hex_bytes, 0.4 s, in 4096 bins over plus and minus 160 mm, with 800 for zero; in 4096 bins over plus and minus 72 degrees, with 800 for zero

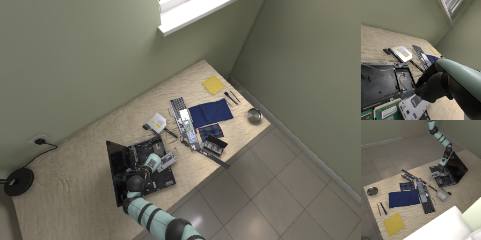R -158 894 105, 2 99 12, 44 -11 89, 0, tips 15 40 124, 21 53 126, 5 53 125, -12 43 55, -28 40 51. Base. Camera 1777, 0 93 38, 100 0 0

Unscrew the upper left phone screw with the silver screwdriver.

7C082E7F783480FA8DFFF800800800800800800800800800800800800800800800800800800
